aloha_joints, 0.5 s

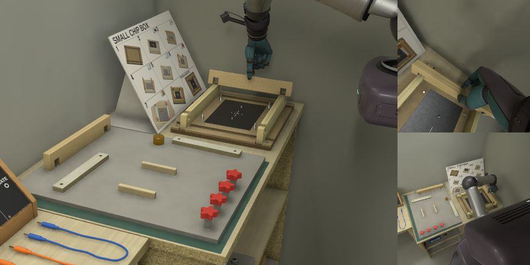R joints 5 74 -56 78 55 42 24, 507 -380 103, -1 26 -96, 0 -96 -26, 5, tips 15 33 124, 15 61 125, 7 45 63, -10 43 56, -22 42 51. Torso joints 845. Base. Camera 134 1229 630, 29 -87 -41, -94 -34 4
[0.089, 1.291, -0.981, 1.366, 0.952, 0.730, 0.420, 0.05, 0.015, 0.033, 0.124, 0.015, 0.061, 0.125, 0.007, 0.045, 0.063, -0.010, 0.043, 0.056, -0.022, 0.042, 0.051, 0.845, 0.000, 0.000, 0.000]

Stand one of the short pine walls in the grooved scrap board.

[0.099, 1.314, -0.963, 1.357, 0.962, 0.707, 0.421, 0.00, 0.016, 0.045, 0.121, 0.017, 0.050, 0.121, 0.006, 0.045, 0.063, -0.010, 0.043, 0.056, -0.021, 0.042, 0.050, 0.845, 0.000, 0.000, 0.000]
